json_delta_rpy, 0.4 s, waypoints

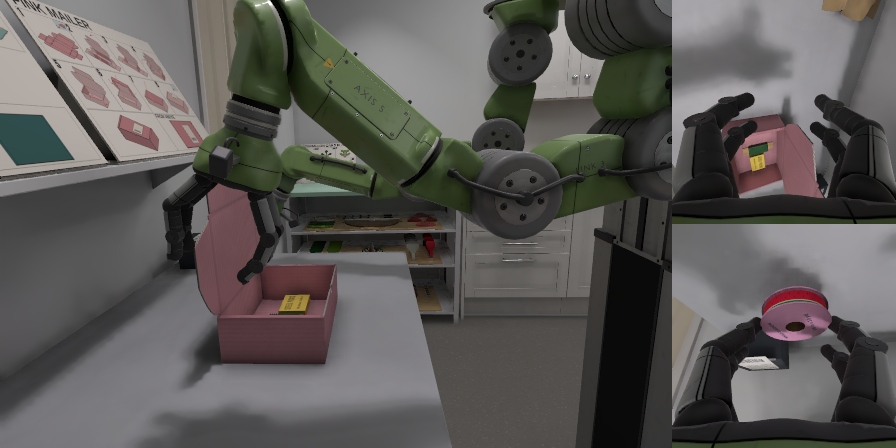R 708 -326 936, 57 -7 -82, 12 99 0, 70, tips 18 -30 150, 18 56 149, -18 54 147, -18 -54 147. L 562 255 1076, 34 1 -94, 94 1 34, 66, tips 19 41 147, 18 -41 147, -18 -41 147, -18 41 147. Base. Camera 376 717 1215, 9 -97 -22, -100 -8 -4

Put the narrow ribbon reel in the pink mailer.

{"right": {"position": {"x": -74.8, "y": 52.7, "z": 35.5}, "rotation": {"roll": 0.2, "pitch": 0.3, "yaw": 27.9}, "grip": 0.44, "thumb": {"thumb_x": 0.0, "thumb_y": 15.4, "thumb_z": -3.5}, "index": {"index_x": 0.0, "index_y": -21.4, "index_z": 0.5}, "middle": {"middle_x": 0.0, "middle_y": 0.3, "middle_z": 0.0}, "ring": {"ring_x": 0.0, "ring_y": 0.4, "ring_z": -0.3}}, "left": {"position": {"x": -0.8, "y": 0.2, "z": 0.3}, "rotation": {"roll": 0.0, "pitch": -0.1, "yaw": 0.0}, "thumb": {"thumb_x": 0.0, "thumb_y": -0.2, "thumb_z": 0.0}, "index": {"index_x": 0.0, "index_y": -0.6, "index_z": 0.8}, "middle": {"middle_x": 0.0, "middle_y": 0.4, "middle_z": 0.0}, "ring": {"ring_x": 0.0, "ring_y": -0.4, "ring_z": 0.0}}}
